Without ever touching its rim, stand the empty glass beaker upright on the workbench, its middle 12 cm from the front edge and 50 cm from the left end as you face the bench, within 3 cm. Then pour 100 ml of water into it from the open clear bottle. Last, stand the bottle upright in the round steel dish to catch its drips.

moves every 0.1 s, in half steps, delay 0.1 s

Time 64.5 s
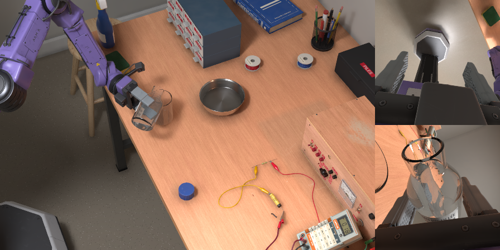C550 R468852565572505431495401488071e398771600 L354760657500600500594500465094e293743613

R498496500488500504500e508504498
R498494500490500504500
R500496500490500504500
R500496500490500504500
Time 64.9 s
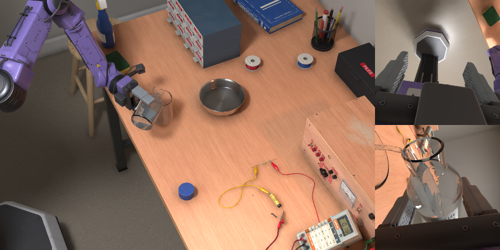C550 R468851565572502431498400496071e399772600 L354760657500600500594500465094e293743613

R498496498488500502500
R498494498490500502500
R498494500490500502500
R500492500490500504500
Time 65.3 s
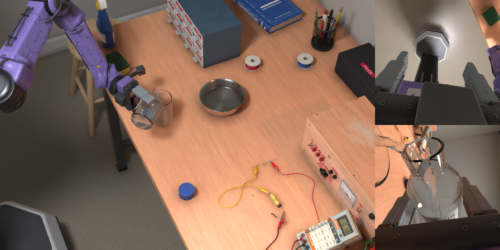C550 R468851565572499431501400502071e399773600 L354760657500600500594500465094e293743613

R500494502488500504500
R500494502490500504500
R500494502490500504500
R500494502490500502500
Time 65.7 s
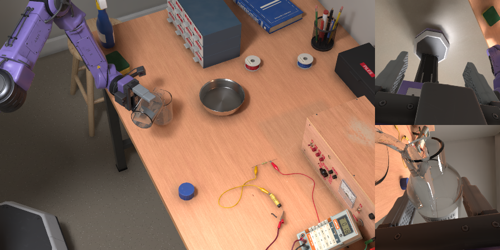C550 R468850565572496431503400509071e399773601 L354760657500600500594500465094e293743613

hold
R498498500496500500500
hold
hold
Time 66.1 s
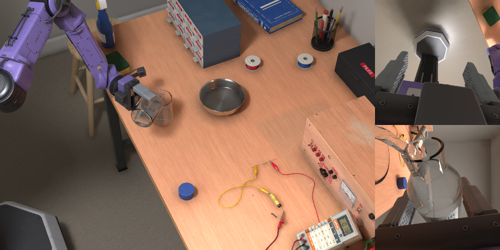C550 R468850566572494431505401513071e399774601 L354760657500600500594500465094e293743613

hold
hold
R500496500498500500500
hold
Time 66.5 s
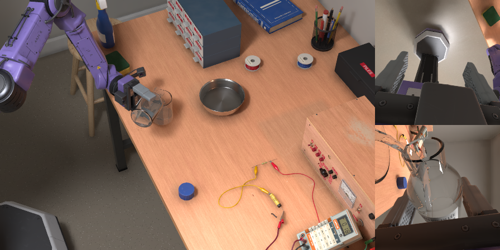C550 R468850566572494431505401513071e399774601 L354760657500600500594500465094e293743613

hold
hold
hold
hold
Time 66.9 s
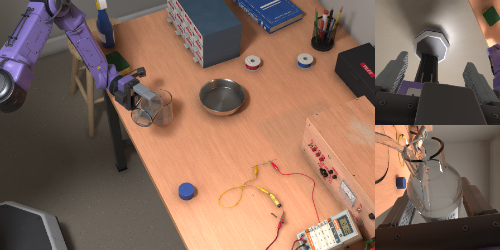C550 R468850566572494431505401514071e399774601 L354760657500600500594500465094e293743613

hold
hold
hold
hold
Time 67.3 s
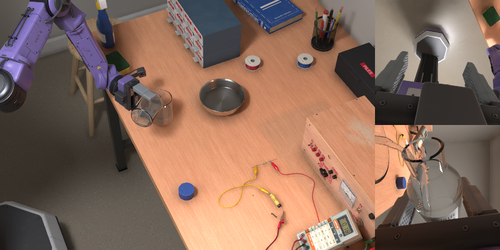C550 R468850566572494431505401514071e399774601 L354760657500600500594500465094e293743613

R498502498508500498500
R498506496518500494500
R498508496528500489500
R498508498534500487500
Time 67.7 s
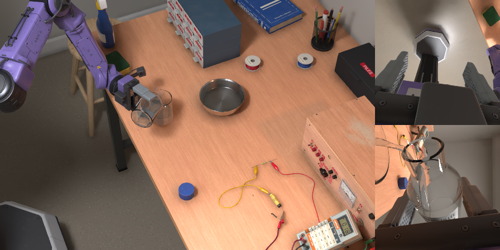C550 R468850565572496431504400509071e399773601 L354760657500600500594500465094e293743613

R498508498538500487500
R498508498538500485500
R496506492538500485500e498478490
R494506488538500485500
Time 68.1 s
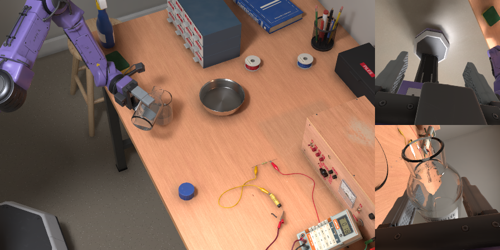C550 R468852565572506431495401487071e398770600 L354760657500600500594500465094e293743613

R494504486538500487500
R494504486538500487500
R494504488536500485500
R494504488536500485500
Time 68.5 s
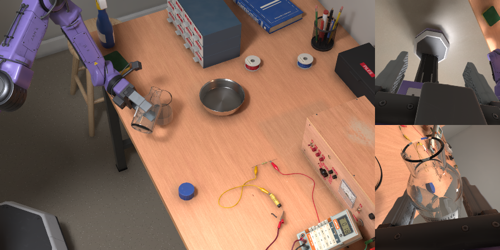C550 R467853563573515434487408464071e397766598 L354760657500600500594500465094e293744613

R496504488538500485500
R496504488536500487500
R496502492524502492500
hold
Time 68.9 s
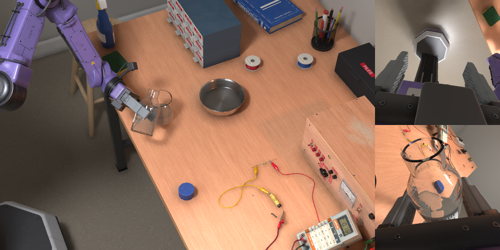C550 R466854561575524438479420444071e394763598 L354760657500600500594500465094e293744613

hold
hold
hold
hold
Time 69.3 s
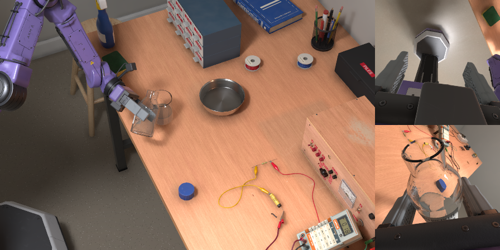C550 R466855560575525439477423440071e394763597 L354760657500600500594500465094e293744613

hold
R504496496504498498500
R512494494510498496500e508492492
R522492488520500492500
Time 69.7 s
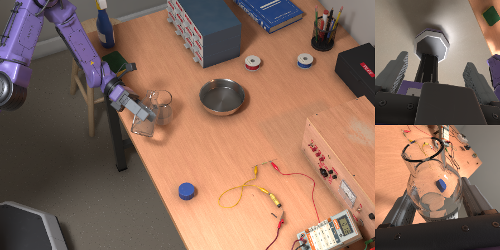C550 R466855560575525439477423440071e394762597 L354760657500600500594500465094e293744613

R532488483526500490500
R546486485534500487500
R554484491540500485500
R562484503544500483500
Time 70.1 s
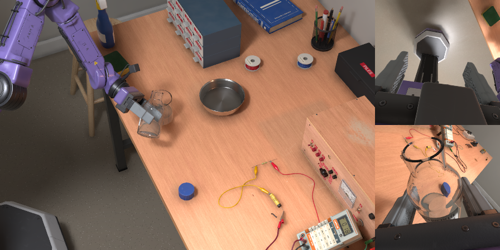C550 R472853558577530443473435429071e396760595 L354760657500600500594500465094e293743613

R566484513544500483500e526482476
R570484523544500483500
R573484529544500483500
R575486535542498485500
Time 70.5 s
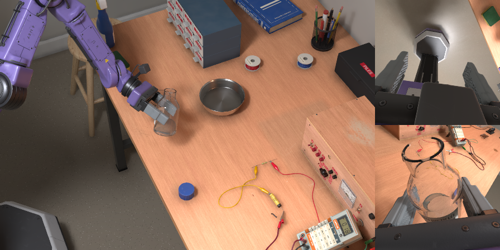C550 R483851559580536452467459415071e400757591 L354760657500600500594500465094e293743613

R575488545538498485500
R573494557532500487500e534510487
R573500571526500490500e536522493
R574506587518500494500e538534499
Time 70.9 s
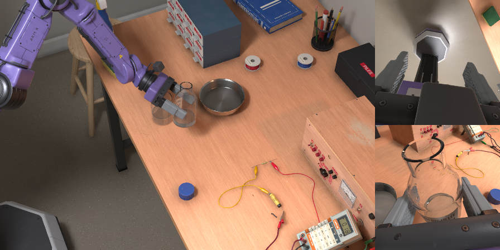C550 R497849566584539461465484408071e405757588 L354760657500600500594500465094e293743613

R574512597512498496500e540544503
R572514603510498496500e542552503
R572516605508498496500e544560503
R568518599508498496500e544568503
